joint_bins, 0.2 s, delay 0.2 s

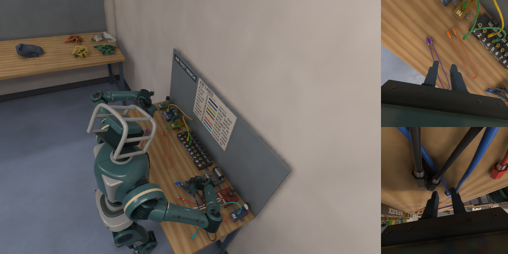R joints 75 36 -108 90 -52 49 -87, 395 -46 21, -30 64 -71, -90 -43 0, 27. L joints 122 90 -97 132 -89 103 -112, 333 382 284, 25 14 -96, 46 -89 0, 27. Torso joints 461. Base. Camera -125 -667 1344, 43 56 -70, 86 -50 13

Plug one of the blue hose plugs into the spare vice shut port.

128 132 127 134 126 126 129 92 128 128 128 128 128 128 128 62 128 128 128 128
